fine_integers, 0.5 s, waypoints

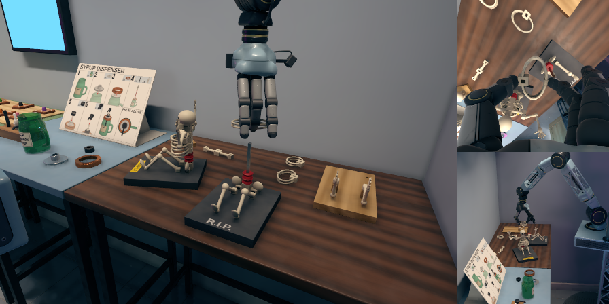R 675 -32 200, 1 0 -100, -68 -73 -1, 55, tips 0 -40 175, 30 100 174, 0 38 178, -30 95 176. Camera 135 -423 380, 70 60 -38, 66 -75 3
67547,-3206,20013,-29218,11420,-175,5528,0,-4010,17542,3034,10030,17444,0,3848,17761,-3034,9478,17644

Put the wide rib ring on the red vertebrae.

61751,-5846,19683,-25250,18678,-20,4077,0,-1586,16875,3034,9992,17464,0,319,16636,-3034,9537,17584
